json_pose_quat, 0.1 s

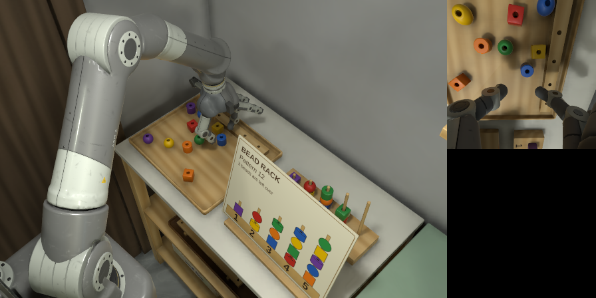R 630 175 91, 5 -3 -100, 99 -12 5, 48, tips 0 -37 176, 30 125 157, 0 35 178, -30 124 157. Base. Camera -20 -485 1116, 45 45 -77, 67 -74 -5
{"arm": {"position": [0.630, 0.175, 0.091], "rotation": [0.027, 0.749, 0.662, 0.008], "gripper": 0.048, "thumb": [0.000, -0.037, 0.176], "index": [0.030, 0.125, 0.157], "middle": [0.000, 0.035, 0.178], "ring": [-0.030, 0.124, 0.157]}, "base": [0.000, 0.000, 0.000]}

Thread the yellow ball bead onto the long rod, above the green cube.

{"arm": {"position": [0.601, 0.225, 0.081], "rotation": [0.024, 0.746, 0.665, 0.011], "middle": [0.000, 0.036, 0.178]}}
